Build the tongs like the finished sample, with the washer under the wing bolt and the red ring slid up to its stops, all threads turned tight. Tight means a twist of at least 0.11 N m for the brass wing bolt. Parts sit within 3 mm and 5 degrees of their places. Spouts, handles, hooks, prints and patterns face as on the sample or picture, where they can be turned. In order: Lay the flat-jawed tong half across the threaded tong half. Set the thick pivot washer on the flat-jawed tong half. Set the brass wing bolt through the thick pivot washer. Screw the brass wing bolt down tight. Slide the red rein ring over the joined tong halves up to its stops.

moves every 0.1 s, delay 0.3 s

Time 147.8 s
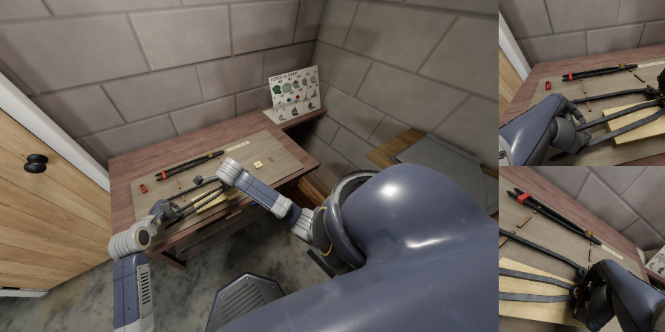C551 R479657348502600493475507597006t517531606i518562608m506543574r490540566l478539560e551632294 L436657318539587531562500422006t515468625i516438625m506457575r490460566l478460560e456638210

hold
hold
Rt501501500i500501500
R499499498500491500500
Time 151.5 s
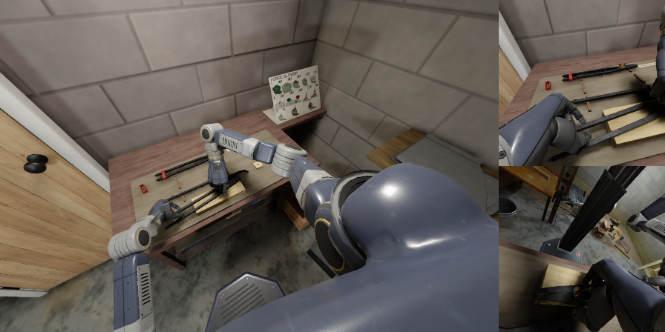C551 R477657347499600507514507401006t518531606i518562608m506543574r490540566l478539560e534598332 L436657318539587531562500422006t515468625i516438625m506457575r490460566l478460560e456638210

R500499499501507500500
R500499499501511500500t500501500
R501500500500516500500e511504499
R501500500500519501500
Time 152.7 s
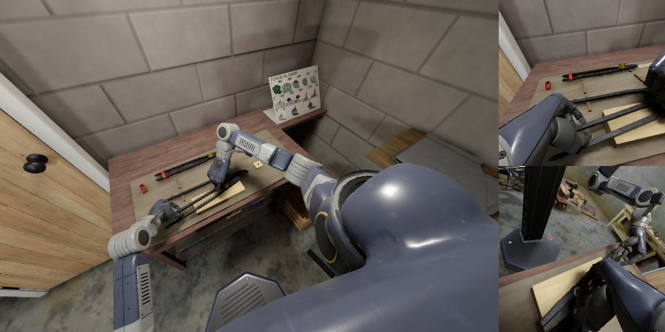C551 R478657347504600506454507412006t517532606i518563608m506543574r490540566l478539560e547606328 L436657318539587531562500422006t515468625i516438625m506457575r490460566l478460560e456638210

R500500500501519500500
R500499500500519500500
R501499499500518500500
R501500499500518500500t501500500
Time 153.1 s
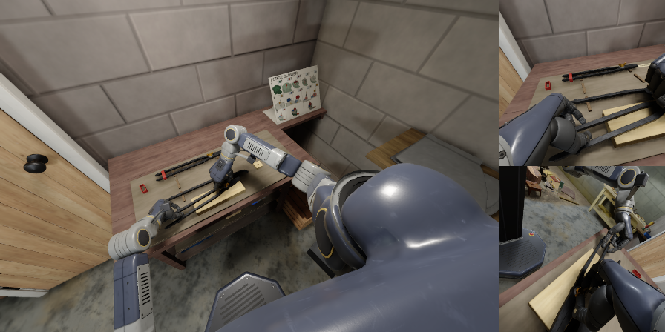C551 R478657348505600505430507429006t517532606i518562607m506543574r490540566l478539560e553610324 L436657318539587531562500422006t515468625i516438625m506457575r490460566l478460560e456638210

R501500500500519500500
R501499500500519500500e509507490
R501499499500519500500
R501499499500518500500i500499501
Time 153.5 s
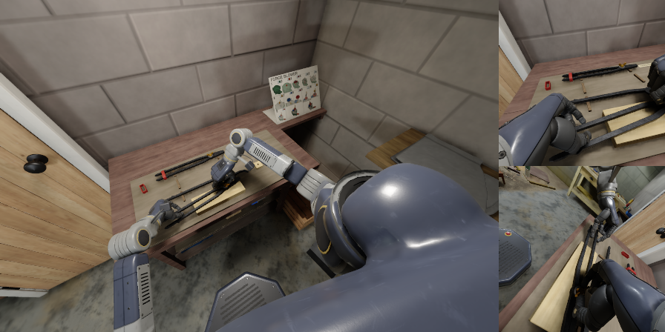C551 R478657348506600503413507451006t517532606i518562607m506543574r490540566l478539560e557615319 L436657318539587531562500422006t515468625i516438625m506457575r490460566l478460560e456638210

R501500499500518500500
R501500500501519500500t500499499
R501500499501519500500
R500499499500518500500
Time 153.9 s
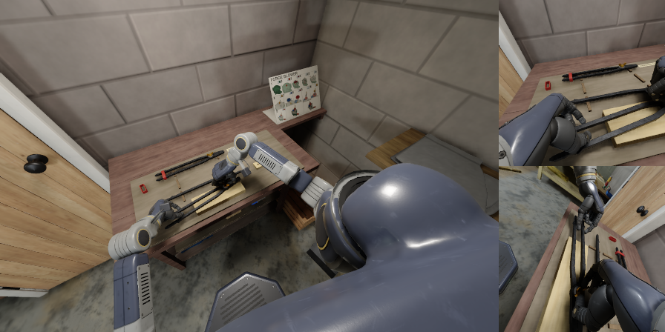C551 R479657348507600501403507478006t518532607i518562608m506543574r490540566l478539560e561619314 L436657318539587531562500422006t515468625i516438625m506457575r490460566l478460560e456638210

R500499499500518500500t500501500i500500499
R501499500500519500500t500501500
R501499499500519500500e500507489
R500499499500519500500t500501501
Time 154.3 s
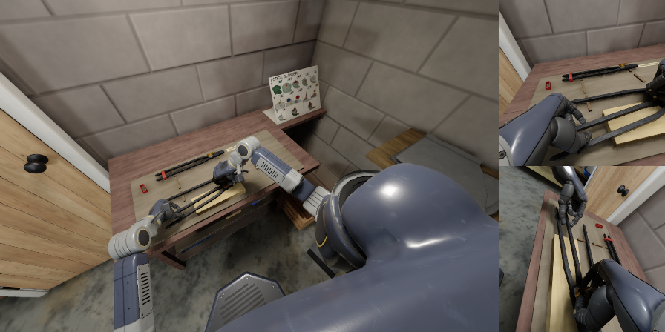C551 R479657348507600499400507506007t518531606i518562608m506543574r490540566l478539560e562623308 L436657318539587531562500422006t515468625i516438625m506457575r490460566l478460560e456638210

R500499499500519500500
R501500499500518500500
R501500498500518500500
R500500498500519499500
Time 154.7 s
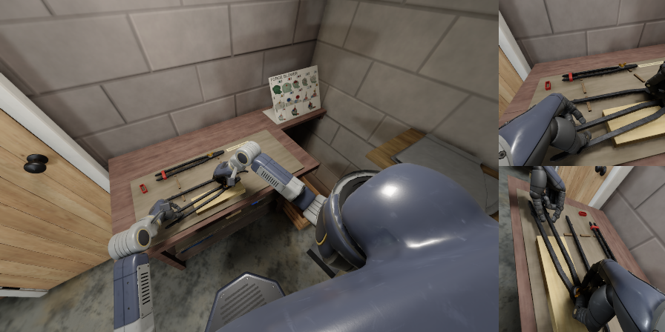C551 R479657348506600497406507535006t517531607i518562608m506543574r490540566l478539560e562626302 L436657318539587531562500422006t515468625i516438625m506457575r490460566l478460560e456638210

R500500499501519499500
R500500499501518500500t501500499
R501499499500518500500
R501499499500519500500e495502498
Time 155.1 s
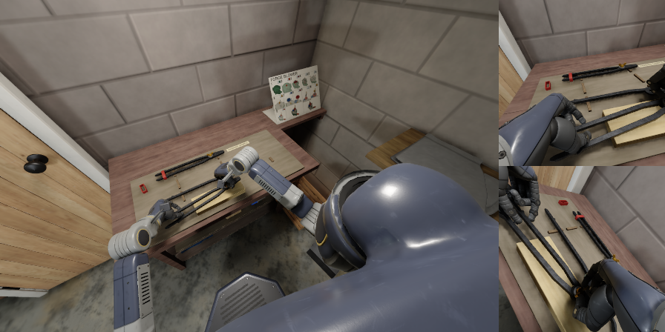C551 R479657348506600495420507560006t517532607i518562607m506543574r490540566l478539560e559630297 L436657318539587531562500422006t515468625i516438625m506457575r490460566l478460560e456638210

R500500499500519500500
R500500498500519500500
R500499498500519500500
R500499498500518500500
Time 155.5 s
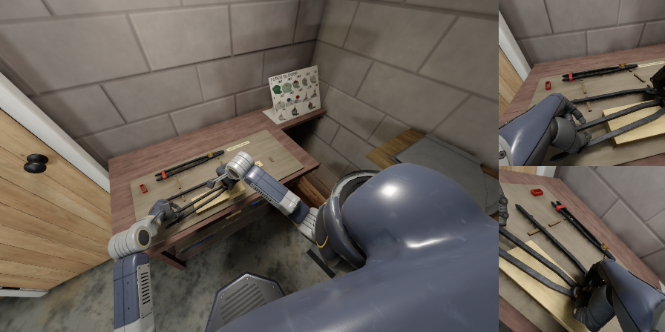C551 R479657348504600494440507580006t518532606i518562607m506543574r490540566l478539560e557632293 L436657318539587531562500422006t515468625i516438625m506457575r490460566l478460560e456638210

R500500499500518500500i499500500
R501500499500519500500
R501499499500519499500
R500499499500519499500
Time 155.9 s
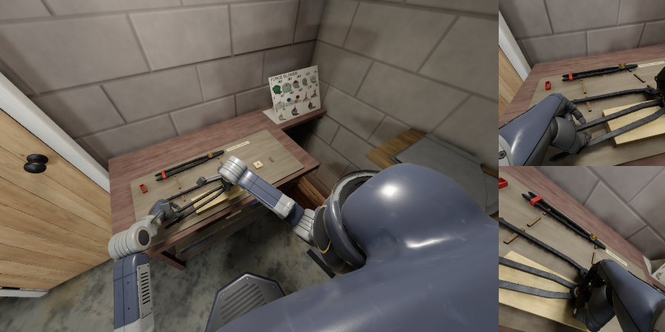C551 R479657348502600493465507593006t518532606i518562607m506543574r490540566l478539560e553632293 L436657318539587531562500422006t515468625i516438625m506457575r490460566l478460560e456638210

R500499499500518500500
R501499499500513500500
R501499499500509500500
R500500499500507500500
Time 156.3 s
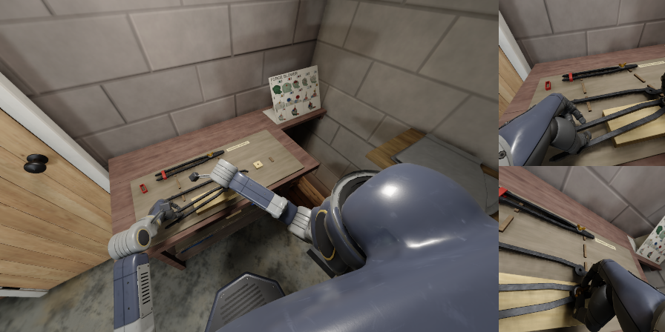C551 R479657348501600493493507599006t518532606i518563608m506543574r490540566l478539560e549632295 L436657318539587531562500422006t515468625i516438625m506457575r490460566l478460560e456638210

R500500499500506500500i500499500
R500499499500506500500t500500501
R500499499500507500500e497497506
R501499498500511500500
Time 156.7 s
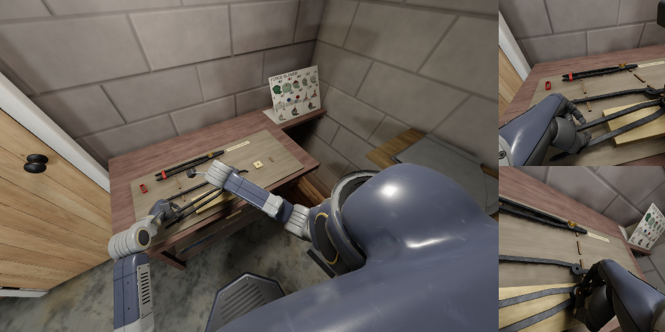C551 R479657348500600493507507599006t518532606i518563608m506543574r490540566l478539560e547631297 L436657318539587531562500422006t515468625i516438625m506457575r490460566l478460560e456638210

R501500498500516500500
R500500498500518500500
R500500499500519500500t500500499
R500499499500519500500
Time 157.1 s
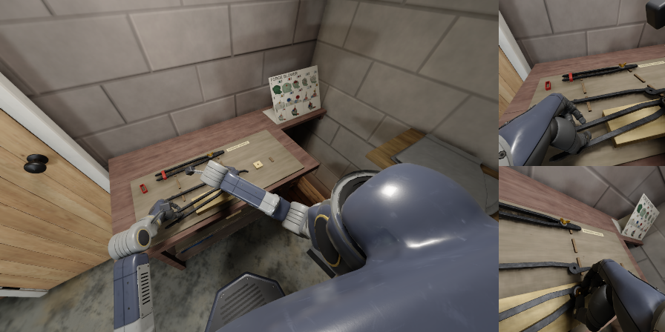C551 R479657347498600493521507597006t517531607i518562608m506543574r490540566l478539560e545631299 L436657318539587531562500422006t515468625i516438625m506457575r490460566l478460560e456638210

R500499499500517499500t501501499
R500499499500511499500
R501499499500504500500
hold
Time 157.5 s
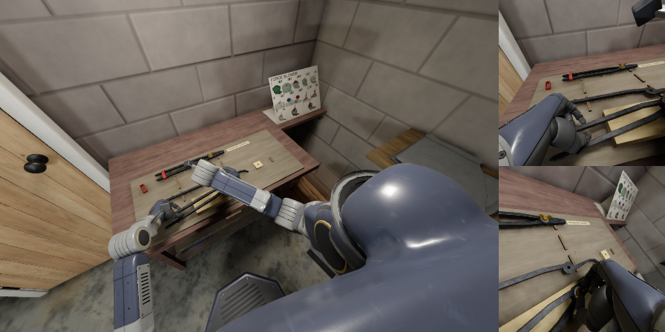C551 R479657347496600494548507587007t516531607i518562608m506543574r490540566l478539560e539629301 L436657318539587531562500422006t515468625i516438625m506457575r490460566l478460560e456638210

hold
hold
Rt502502499 Lt499500500
R501499500
Rt503502499
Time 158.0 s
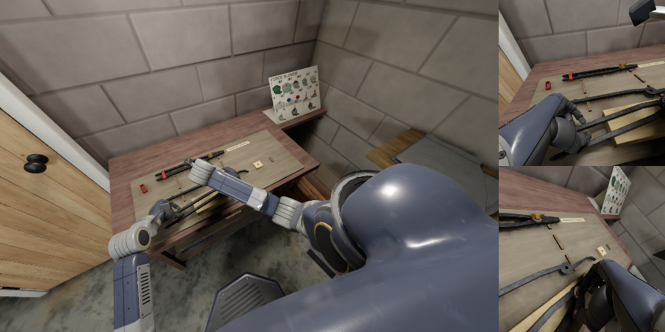C551 R479657347496600494553507584007t517531607i518562608m506543574r490540566l478539560e537628302 L436657318539587531562500422005t515468624i516438625m506457575r490460566l478460560e456638210

hold
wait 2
R500498500500484500500t503502499e512502499
R500496500500467500500
R501494500500454500500
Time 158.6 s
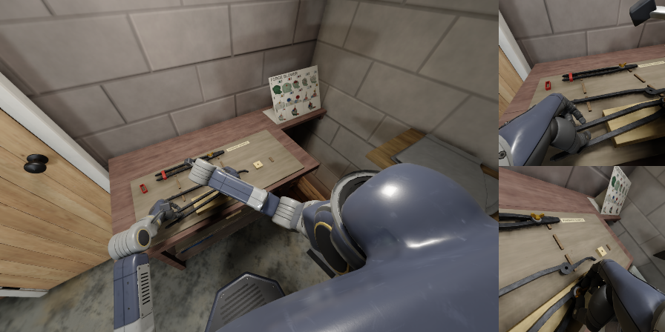C551 R479657347496600494553507584007t517531607i518562608m506543574r490540566l478539560e537628302 L436657318539587531562500422005t515468624i516438625m506457575r490460566l478460560e456638210

R500492499500446501500t499500500e532507483
R500491500500443501500e531503487
R500491500500442500500t498499501e527498496
R499493500501442500500e524493508
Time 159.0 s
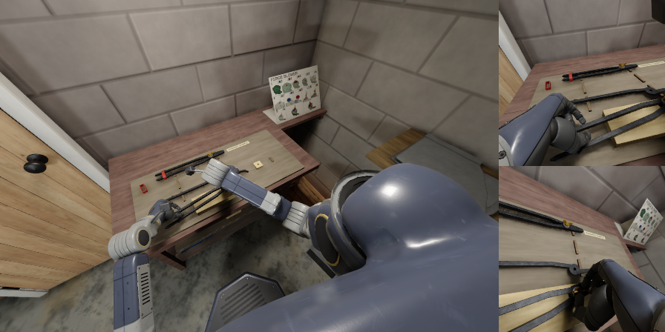C551 R479655348500600492502508600005t520533606i518562608m506543574r490540566l478539560e545630299 L436657318539587531562500422005t515468624i516438625m506457575r490460566l478460560e456638210

R499494500501441500500t499499500
R500497499500441500500
R500499499499442500500
R499499499499442500500
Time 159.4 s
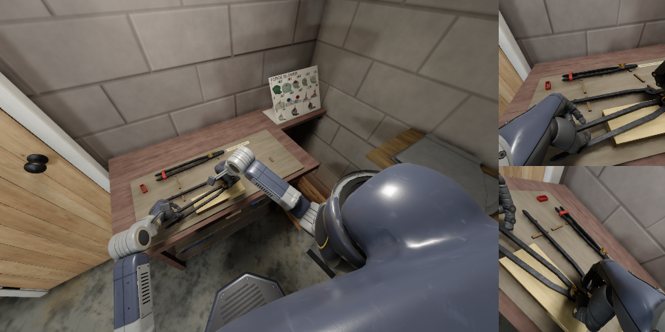C551 R479652348506600496425507566005t518532607i518562608m506543574r490540566l478539560e557630297 L436657318539587531562500422005t515468624i516438625m506457575r490460566l478460560e456638210

R499499499499441500500
R499499498499441500500
R498498498499442501500
R498498498500442501500
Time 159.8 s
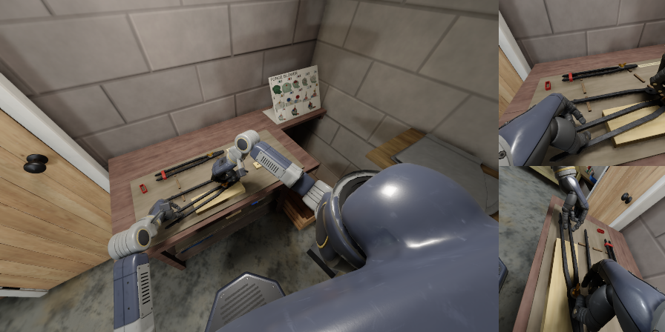C551 R479652348508600502402508484006t517531606i518562608m506543574r490540566l478539560e562620311 L436657318539587531562500422005t515468624i516438625m506457575r490460566l478460560e456638210

R499500498500443500500e462469526
R500508497500453500500
R500514498500465500500
R501510498500481500500
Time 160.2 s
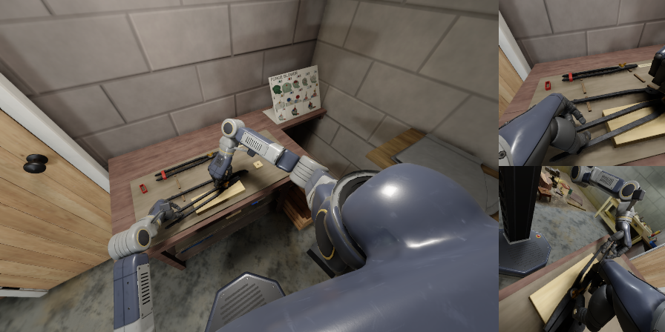C551 R478651348503600506450507414006t517531606i518562608m506543574r490540566l478539560e551607326 L436657318539587531562500422005t515468624i516438625m506457575r490460566l478460560e456638210

R501503499500494500500
hold
hold
R500501499501504500500
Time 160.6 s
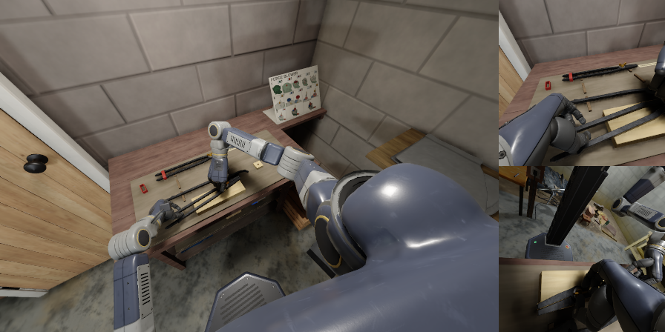C551 R478656348501600506491507401006t517531606i518562608m506543574r490540566l478539560e540601331 L436657318539587531562500422005t515468624i516438625m506457575r490460566l478460560e456638210

R499503499501508500500
R500502500500513500500
R501500500500517500500e512505497
R501500499500519500500
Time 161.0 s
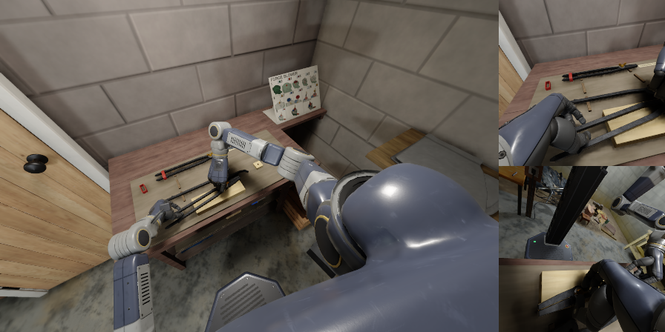C551 R478656348501600507487507401006t517531606i518562608m506543574r490540566l478539560e540601330 L436657318539587531562500422005t515468624i516438625m506457575r490460566l478460560e456638210

R500500499500519501500
R500499499500518501500
R500499499500518500500
R500500499500519500500
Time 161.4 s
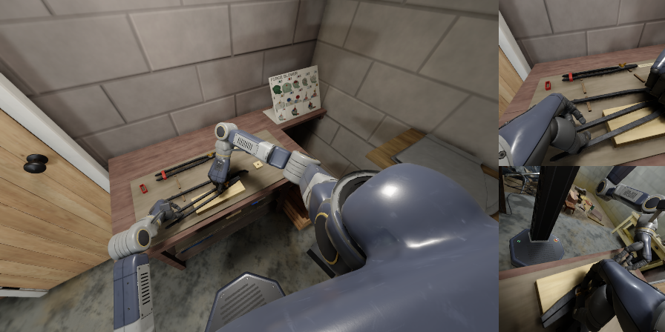C551 R478657348503600506462507408006t517531606i518562608m506543574r490540566l478539560e545604329 L436657318539587531562500422005t515468624i516438625m506457575r490460566l478460560e456638210

R500500499501519500500i500501500
R501500500501518500500t502501500e513507492
R501500500500518500500 Lt501501500
R500500500500519500500t503501500i499499500
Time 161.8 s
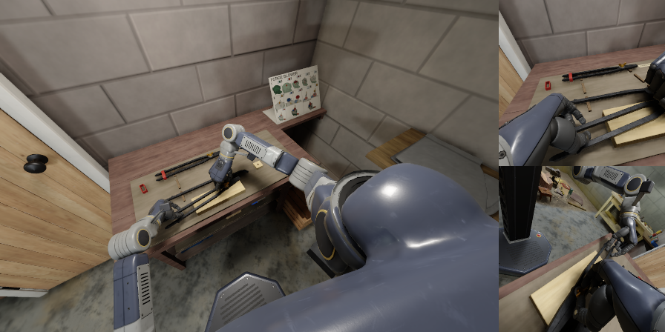C551 R478657348504600505438507422006t516531606i518562608m506543574r490540566l478539560e550609325 L436657318539587531562500422005t515468624i516438625m506457575r490460566l478460560e456638210

R500500499500519500500t504501500
R500500499500519500500
R500500500500519500500t506501500
R500500500501519501500
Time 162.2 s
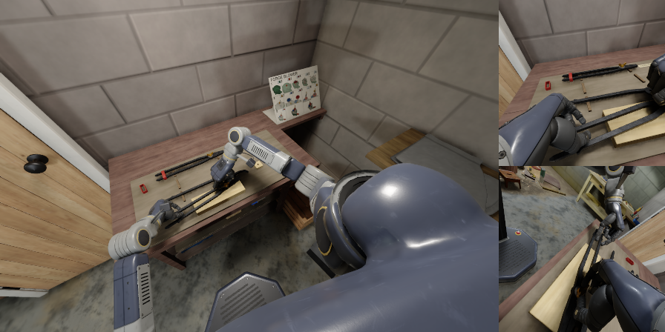C551 R478657348506600504419507442007t515531606i518563608m506543574r490540566l478539560e556613321 L436657318539587531562500422005t515468624i516438625m506457575r490460566l478460560e456638210

R501500501501519501500
R500500499500498500500t509502500
Rt512502500i499498500 L500500499t499504501
R499500500500497500500t512502500 Lt499505501
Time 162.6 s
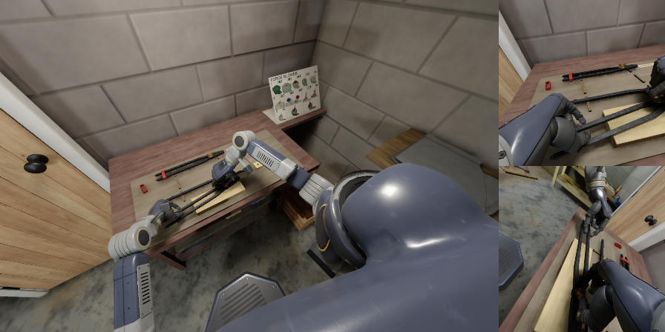C551 R478657348506600503406507466007t510531606i518563608m506543574r490540566l478539560e559617316 L436657318539587531562500422003t516466624i516438625m506457575r490460566l478460560e456638210

Rt512503499
Rt513503498i499499499 Lt499505501
Rt514504498 Lt498505501
Rt515504498
Lt498505501
Rt516504498
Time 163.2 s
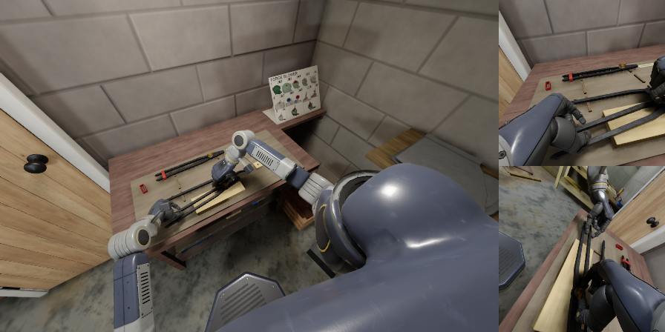C551 R478657348507600503409507460007t511531607i518563608m506543574r490540566l478539560e559617316 L436657318539587531562500422004t516467624i516438625m506457575r490460566l478460560e456638210

Rt516505498 Lt498506501
hold
Rt516506497i498498499
hold
R500500500500499500500
R500500500501495500500 Lt498507501
R499500501501490501500t516507496
R499500501500487501500t516507496 Lt497507501
R500500501500486500500t516507496
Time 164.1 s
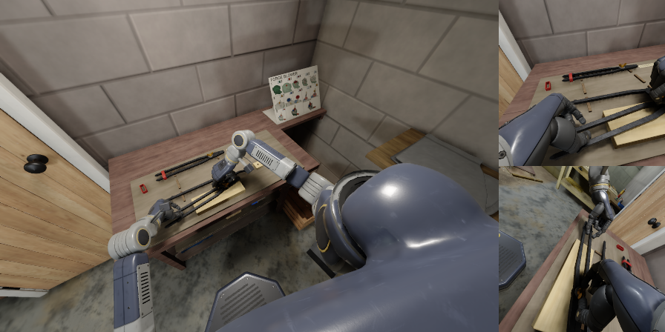C551 R478657348507600503410507458007t512531606i518563608m506543574r490540566l478539560e558616317 L435657318539587531562500422005t516467624i516438625m506457575r490460566l478460560e456638210

R500500501500485500500
R500500501500485500500t514507497
R500499500500485500500i498497500
R500499499501484500500
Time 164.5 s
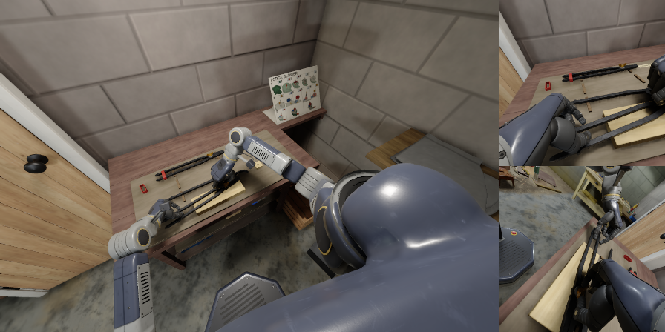C551 R478657348506600504420507440007t516531606i518563607m506543574r490540566l478539560e555613321 L436657318539587531562500422006t515469624i516438625m506457575r490460566l478460560e456638210

R500499499500485500500i498498501
R501499499500490500500 Lt498504500
Rt508505497
Rt505505497 Lt498503500
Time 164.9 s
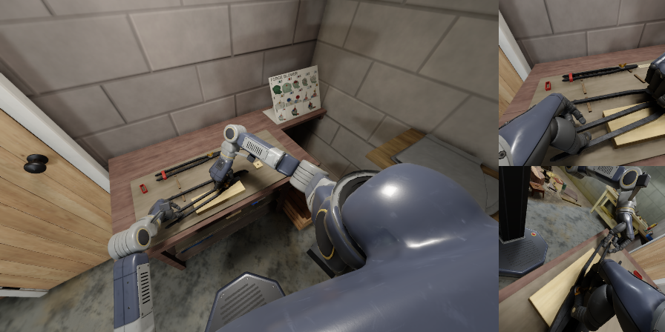C551 R478657349504600506438507422005t521532606i518562607m506543574r490540566l478539560e551610324 L436657318539587531562500422007t515470625i516438625m506457575r490460566l478460560e456638210

R500500499t504504497 Lt498503501
Rt503504498e500497503 Lt498502501
R500500499500496500500t502504498 L501500498
R500500499500490500500
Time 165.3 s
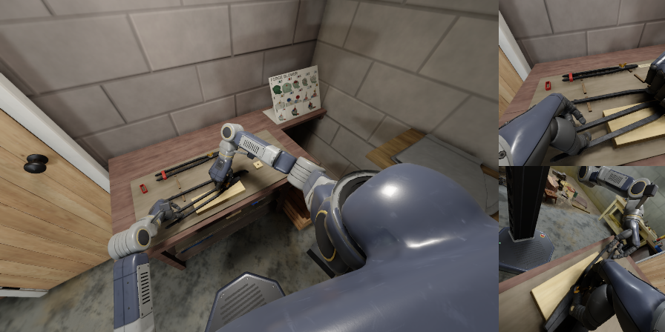C551 R478657349504600506446507416005t523533606i518562608m506543574r490540566l478539560e549608326 L436657318539587531562500422007t515470624i516438625m506457575r490460566l478460560e456638210

R500500499500487500500t500503498 L502499497
R500499498500487500500 L502499496t500501500
R501496498501488499500t498501499i499498499 L502499497t500500499
R501493499501490499500t498500500 L502499498t501499500
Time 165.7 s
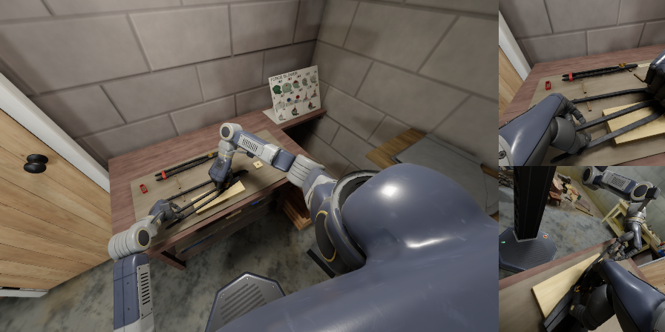C551 R478657349503600506452507413004t524533606i518562608m506543574r490540566l478539560e548606327 L436657317539587531562500422008t514470625i516438625m506457575r490460566l478460560e456638210

R500489499500492500500t496498502i499499499 Lt501498500
R500487499500493500500t495497502i499501500
R501487498500495500500i500501500
R500488498500497500500 L499498500t501499500
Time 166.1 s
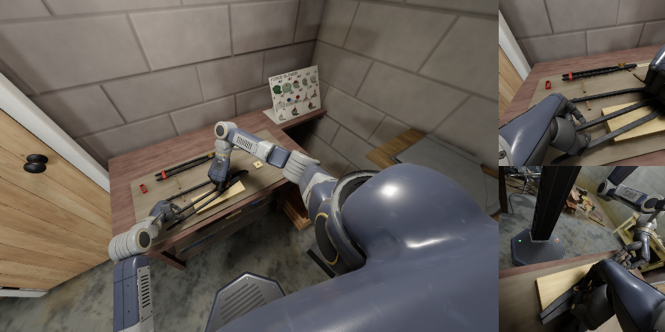C551 R478656349503600507469507405002t523535604i518561608m506543574r490540566l478539560e544603329 L437657316539587531562500422008t514470624i516438625m506457575r490460566l478460560e456638208

R500490499500498500500t499499500 L498495501
R500493499 L499491500
L500488499
L500485499
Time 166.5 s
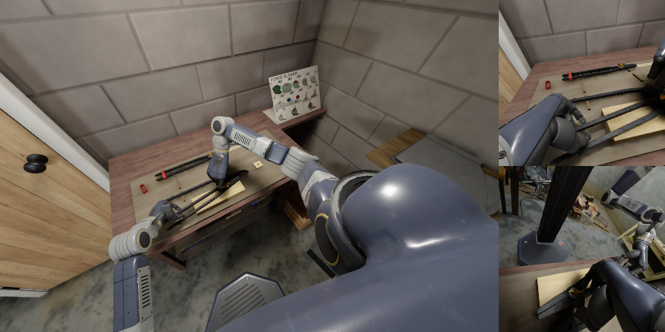C551 R478650348502600507476507403005t518532606i518562608m506543574r490540566l478539560e543601331 L437657317539587531562500422006t514469625i516438625m506457575r490460566l478460560e456638208

L500485499
L500486499
L501491499
L501497499
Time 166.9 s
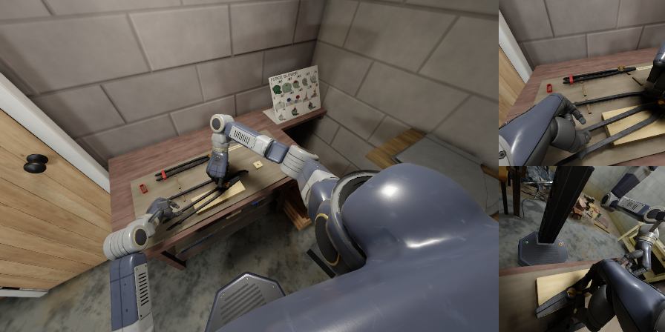C551 R478649348502600507477507403005t517532606i518562608m506543574r490540566l478539560e543600331 L436652317539587531562500422006t515468625i516438625m506457575r490460566l478460560e456638211

hold
hold
hold
hold
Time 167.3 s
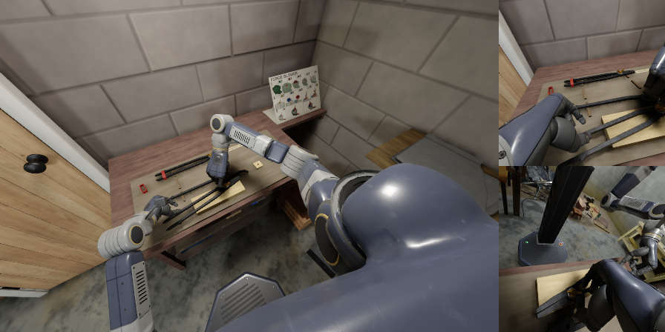C551 R478649348502600507477507403005t517532606i518562608m506543574r490540566l478539560e543600331 L436648317539587531562500422006t515468625i516438625m506457575r490460566l478460560e456638212

hold
R500499498
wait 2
R503493499499505502500 L492494503t500502500i499498500
R508487499497511504500 L483490509501500499500t500510500i499489500
R516487498495517507500e529510492 L472492516t500518500i500481500
R523491497493522509500 L463496521501499499500t500522500i500478500
R527493498492526510500 L459498524502499498500i500485500
R527493497492527511500 L457499525502500498500
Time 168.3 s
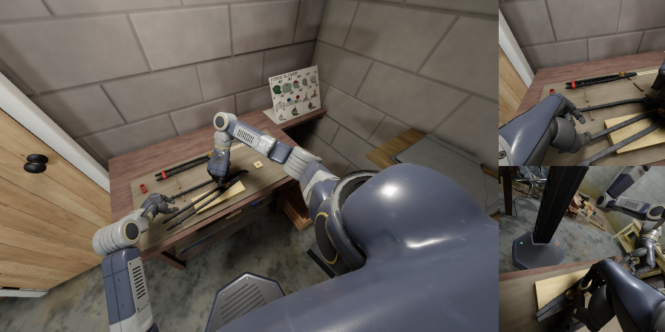C551 R479646348499600505469504405005t517532606i518562608m506543574r490540566l478539560e546602330 L433646319540586532562500422010t515471625i515435625m507457575r490460566l478460560e456638217

R526493497492527511500 L456499524502500498500
R525494496491527510500 L455499524502499498500
R525494496491527510500 L455500524502499499500
R526494496492527511500e513524454 L456501524502499499500
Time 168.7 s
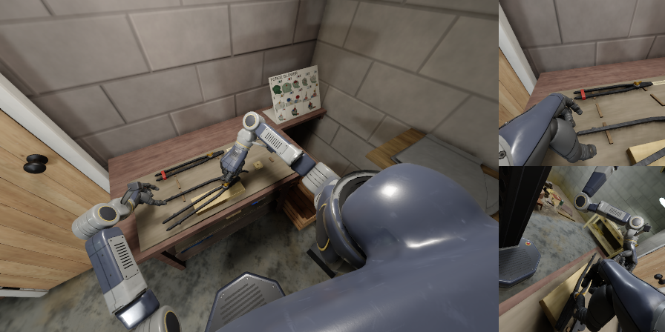C551 R489643347484599497437487423006t517532606i518562608m506543574r490540566l478539560e563612319 L415646329542584533562500422042t515493625i515413626m506457575r490460566l478460560e452635234

R525494496492526510500 L458503523502499499500
R524494495492524509500 L462507521502499499500
R520495496494521508500 L472517515
R516496497495518507500 L483524508
